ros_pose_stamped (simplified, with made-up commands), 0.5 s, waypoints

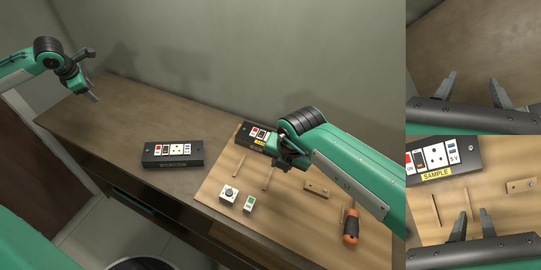R 585 -304 105, 20 3 -98, -4 -100 -4, 24. L 557 407 147, 33 10 -94, -55 -79 -28, 61. Base. Camera 195 -291 635, 56 34 -76, 48 -88 -4
right_pose: {position: {x: 0.5847, y: -0.3043, z: 0.1052}, orientation: {x: -0.994, y: 0.024, z: -0.103, w: 0.018}}
right_gripper: {position: 0.0245}
left_pose: {position: {x: 0.5573, y: 0.4071, z: 0.1467}, orientation: {x: -0.935, y: 0.308, z: -0.143, w: 0.103}}
left_gripper: {position: 0.0609}
base: {forward: 0.0000, left: 0.0000, turn_left: 0.000}

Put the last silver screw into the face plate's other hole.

right_pose: {position: {x: 0.6131, y: -0.4456, z: 0.0704}, orientation: {x: -0.984, y: -0.178, z: 0.004, w: -0.004}}
left_pose: {position: {x: 0.5573, y: 0.4068, z: 0.1466}, orientation: {x: -0.935, y: 0.307, z: -0.143, w: 0.102}}
